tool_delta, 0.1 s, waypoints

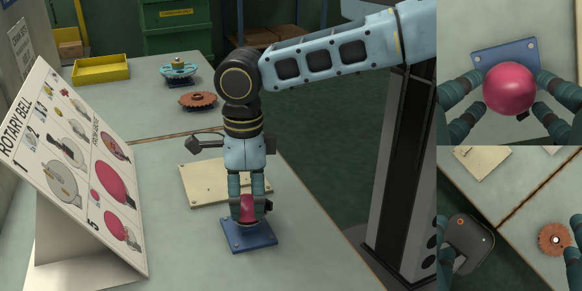R 28 144 1012, -21 90 -38, -88 0 48, 112, tips 19 -66 131, 19 66 131, -19 66 131, -19 -66 131. L 21 409 542, 0 100 0, 1 0 100, 46, tips 18 31 131, 19 -31 130, -19 -32 131, -19 32 131. Base. Camera 480, -3 48 87, 100 6 0

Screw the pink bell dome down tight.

R500500500500500500500 L500500498500500471501t500500500m500499500r500500500 B500500500
